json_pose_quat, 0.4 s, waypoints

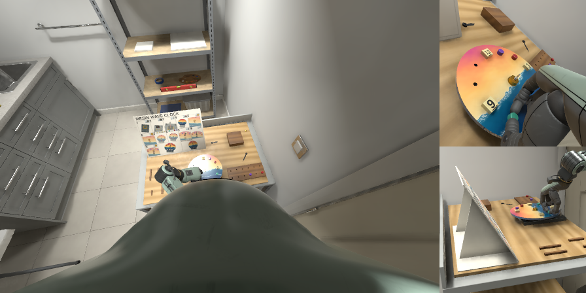R 438 144 57, 0 0 -100, 34 -94 0, 2, tips 22 40 128, 25 69 131, 8 54 76, -13 51 67. Base. Camera 99 -3 968, 53 -2 -85, -4 -100 0
{"arm": {"position": [0.438, 0.144, 0.057], "rotation": [0.001, 0.985, 0.175, 0.002], "gripper": 0.002, "thumb": [0.022, 0.040, 0.128], "index": [0.025, 0.069, 0.131], "middle": [0.008, 0.054, 0.076], "ring": [-0.013, 0.051, 0.067]}, "base": [0.000, 0.000, 0.000]}

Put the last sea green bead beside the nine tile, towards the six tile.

{"arm": {"position": [0.438, 0.144, 0.054], "gripper": 0.003, "thumb": [0.022, 0.039, 0.128], "index": [0.025, 0.070, 0.131], "middle": [0.008, 0.053, 0.076]}}
